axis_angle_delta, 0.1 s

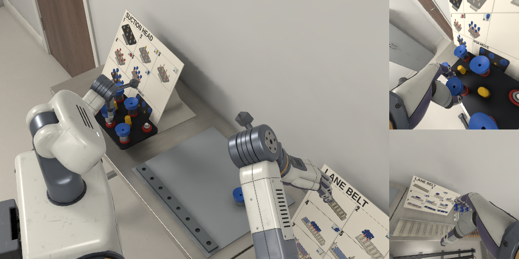R 500 -117 519, 0 0 -100, 100 0 0, 96, tips 15 -12 123, 21 106 124, 4 106 125, -13 107 122, -28 104 102. L 196 706 114, 0 0 -100, 9 -100 0, 40, tips 15 -19 124, 24 -74 125, 7 -74 125, -10 -42 56, -22 -42 51. Base. Camera 122 -775 1445, 18 69 -70, 96 -28 -3

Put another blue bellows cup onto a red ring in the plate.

right position: 0.0 0.0 0.0; thumb: 0.0 0.0 0.0
left position: 0.0 -0.1 -0.2; gripper: 2.5; thumb: 0.2 -1.8 -0.4; index: -0.1 0.9 -0.1; middle: 0.0 0.8 -0.2; ring: 0.0 0.0 0.0; little: 0.0 0.0 0.0
base: 0.0 0.0 0.0
